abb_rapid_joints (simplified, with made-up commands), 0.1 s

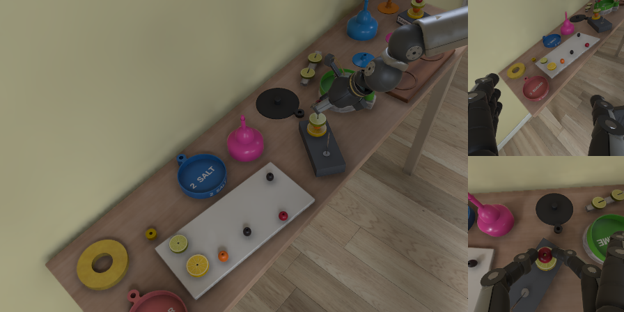R joints 92 68 -110 112 -43 -35 -144, 617 -366 1009, 64 -8 -76, -9 -100 3, 18, tips 0 -20 145, 23 94 136, 0 15 147, -23 94 136. L joints -46 49 59 137 -60 11 133, 409 343 1122, 66 -54 -52, -74 -59 -32, 126, tips 0 76 145, 23 -74 147, 0 -74 147, -23 -74 147. Torso joints 829. Base. Camera 240 362 1816, 44 -44 -78, -78 -62 -9
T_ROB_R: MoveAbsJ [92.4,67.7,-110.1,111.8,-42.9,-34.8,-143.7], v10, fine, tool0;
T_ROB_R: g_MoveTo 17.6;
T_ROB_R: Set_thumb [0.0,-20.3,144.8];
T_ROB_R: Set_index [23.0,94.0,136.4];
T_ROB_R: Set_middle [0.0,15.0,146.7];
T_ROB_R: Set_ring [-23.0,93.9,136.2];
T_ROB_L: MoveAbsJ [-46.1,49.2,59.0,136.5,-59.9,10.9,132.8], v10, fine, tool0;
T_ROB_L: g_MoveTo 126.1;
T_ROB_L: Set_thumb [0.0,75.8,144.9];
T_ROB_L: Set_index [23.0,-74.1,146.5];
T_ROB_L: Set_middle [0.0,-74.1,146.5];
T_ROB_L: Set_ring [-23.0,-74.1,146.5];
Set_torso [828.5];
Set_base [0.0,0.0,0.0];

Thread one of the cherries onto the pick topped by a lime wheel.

T_ROB_R: MoveAbsJ [90.8,67.3,-110.6,111.0,-40.3,-35.4,-145.0], v80, fine, tool0;
T_ROB_R: g_MoveTo 3.1;
T_ROB_R: Set_thumb [0.0,-18.2,144.0];
T_ROB_R: Set_index [23.0,97.4,133.5];
T_ROB_R: Set_middle [0.0,11.2,146.1];
T_ROB_R: Set_ring [-23.0,93.6,136.5];
T_ROB_L: MoveAbsJ [-46.1,49.3,59.0,136.6,-59.9,10.9,132.9], v10, fine, tool0;
Set_base [0.0,0.1,0.0];
